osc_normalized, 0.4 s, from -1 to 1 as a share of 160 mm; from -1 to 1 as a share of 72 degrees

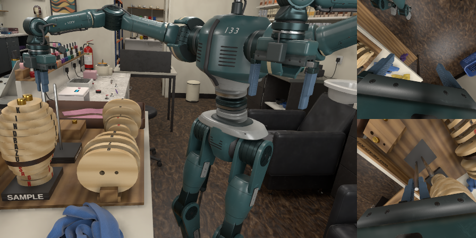R 577 -398 1084, 0 0 -100, -41 91 0, 13. L 292 335 1191, 0 0 -100, 0 100 0, 110. Base. Camera 825 606 1324, -64 -69 -34, -75 66 6

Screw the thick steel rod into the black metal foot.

[-0.001, -0.005, 0.009, 0.000, 0.000, -0.005, 0.52, 0.000, 0.000, 0.000, 0.000, 0.000, 0.000, -1.00, 0.000, 0.000, 0.000]
